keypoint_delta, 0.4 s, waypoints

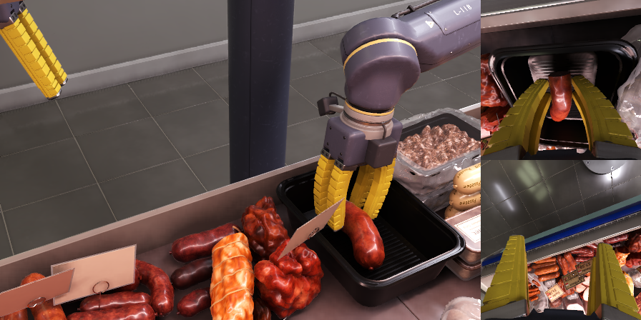R -303 359 628, 0 100 0, 100 0 0, 110. L 153 552 609, -8 99 -10, 87 12 48, 38. Camera 587, 0 60 80, 100 0 0

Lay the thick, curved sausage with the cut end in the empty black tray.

L500500500520503511480497489
